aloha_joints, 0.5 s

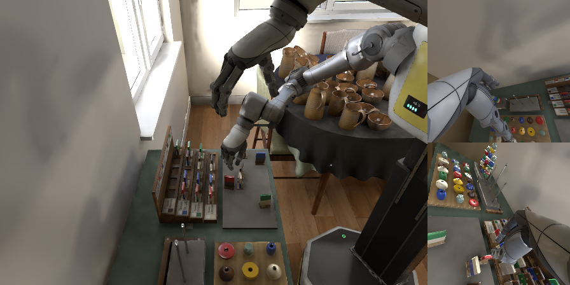R joints 4 50 -20 123 36 -63 19, 537 -337 150, 4 0 -100, 93 36 3, 7, tips 16 34 134, 17 68 135, 7 47 80, -11 43 71. L joints 114 31 -72 71 -100 87 -116, 648 -89 599, 0 0 -100, -100 0 0, 104, tips 9 10 133, 25 -112 135, 6 -113 135, -11 -113 131. Torso joints 865. Base. Camera 898 335 888, -30 -71 -64, -91 41 -3
[1.984, 0.541, -1.258, 1.238, -1.750, 1.525, -2.016, 1.00, 0.009, 0.010, 0.133, 0.025, -0.112, 0.135, 0.006, -0.113, 0.135, -0.011, -0.113, 0.131, 0.064, 0.871, -0.350, 2.144, 0.620, -1.103, 0.331, 0.07, 0.016, 0.034, 0.134, 0.017, 0.068, 0.135, 0.007, 0.047, 0.080, -0.011, 0.043, 0.071, 0.865, 0.000, 0.000, 0.000]

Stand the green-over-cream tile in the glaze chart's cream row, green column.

[1.984, 0.541, -1.259, 1.237, -1.750, 1.525, -2.016, 1.00, 0.009, 0.010, 0.133, 0.025, -0.112, 0.135, 0.006, -0.113, 0.135, -0.011, -0.113, 0.131, 0.166, 0.969, -0.561, 2.208, 0.981, -0.981, -0.142, 0.06, 0.016, 0.035, 0.134, 0.017, 0.067, 0.135, 0.007, 0.047, 0.080, -0.011, 0.044, 0.071, 0.865, 0.000, 0.000, 0.000]
